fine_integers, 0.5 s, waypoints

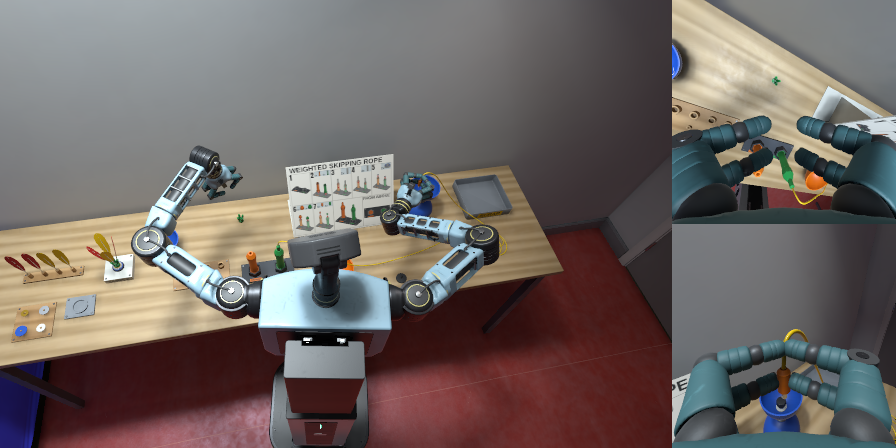R 584 -338 353, 84 -55 6, -55 -84 0, 0, tips 19 -5 109, 19 7 110, -19 11 108, -19 -12 108. L 551 348 302, 25 -10 -96, 57 -79 23, 21, tips 19 18 109, 19 -19 109, -19 -19 109, -19 18 109. Base. Camera -394 16 1541, 54 -4 -84, 0 -100 4
58384,-33751,35310,18253,-5447,19455,0,1858,-509,10886,1857,676,10964,-1857,1114,10772,-1857,-1168,10793,55123,34845,30234,27961,9326,3076,2103,1857,1849,10898,1857,-1874,10917,-1857,-1858,10892,-1857,1842,10922,0,0,0

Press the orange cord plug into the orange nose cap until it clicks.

58393,-33618,35338,18247,-5438,19446,0,1857,655,9852,1857,-1096,9283,-1857,-448,9457,-1857,454,9463,55150,34971,30184,27949,9321,3065,2101,1857,1841,10892,1857,-1926,10848,-1857,-1883,10910,-1857,1874,10936,-2559,13594,-18
